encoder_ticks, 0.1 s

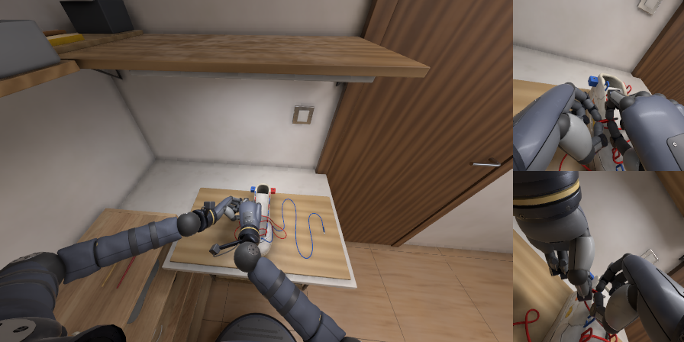R joints 6 -1 -53 100 -59 -58 50, 497 61 987, 64 -10 -77, 77 21 61, 0, tips 17 38 106, 19 53 108, 7 45 63, -10 43 56, -22 42 51. L joints 31 51 -68 107 11 -15 113, 493 75 977, 6 -85 -53, -100 -9 3, 0, tips 17 -36 105, 19 -53 108, 7 -44 69, -10 -41 61, -21 -40 55. Torso joints 846. Base. Camera 132 7 1560, 71 6 -70, 8 -100 0
2111,2034,1445,3186,1377,1387,2622,0,17,38,106,19,53,108,7,45,63,-10,43,56,-22,42,51,2401,2631,1274,3269,2172,1875,3328,0,17,-36,105,19,-53,108,7,-44,69,-10,-41,61,-21,-40,55,846,0,0,2048

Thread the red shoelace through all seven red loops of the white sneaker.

2111,2034,1445,3185,1376,1387,2622,0,17,36,106,19,55,108,7,45,63,-10,44,56,-21,42,51,2401,2631,1274,3269,2172,1874,3328,0,17,-37,105,19,-51,107,7,-44,69,-10,-41,61,-21,-40,55,846,0,0,2048
